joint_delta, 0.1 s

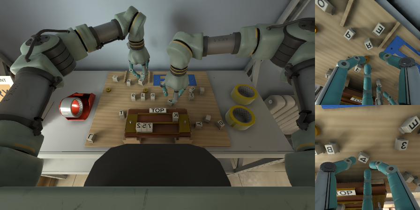R joints 98 24 -104 104 -113 93 -5, 468 -75 965, -1 0 -100, -55 -84 1, 29, tips 0 -39 146, 12 7 146, -12 7 146. L joints 90 16 -88 69 -127 112 -11, 594 80 987, -1 -1 -100, 89 -46 -1, 29, tips 0 40 146, 12 -7 147, -12 -7 147. Torso joints 394. Base. Head 0 54. Camera 101 0 1418, 58 0 -81, 0 -100 0

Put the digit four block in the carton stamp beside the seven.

R499501501503499499504499t500500500i501500500m500500500 L489435504309480490588500t500500500i501499500m500499500 B500500500
